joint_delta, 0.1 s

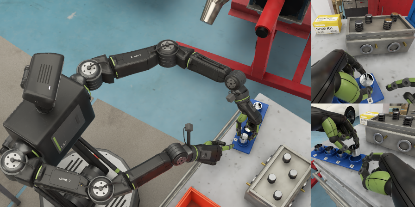R joints 82 -14 -84 50 -116 37 -110, 568 290 962, -11 64 -76, 97 24 7, 0, tips 33 78 95, 29 109 121, 6 40 64, -10 38 59, -22 38 54. L joints 84 55 -76 57 109 -54 12, 647 370 990, 6 -57 -82, -99 -11 0, 16, tips 15 -25 124, 16 -68 125, 7 -45 62, -10 -43 56, -22 -42 51. Torso joints 372. Camera 884 -449 2719, -31 38 -87, 84 55 -5

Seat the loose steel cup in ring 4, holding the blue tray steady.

R494472466461512468504500t500500500i500500500m500500500r500500500l500500501 L496499501497502503495485t501490498i501511497m500500500r499500500l501501501
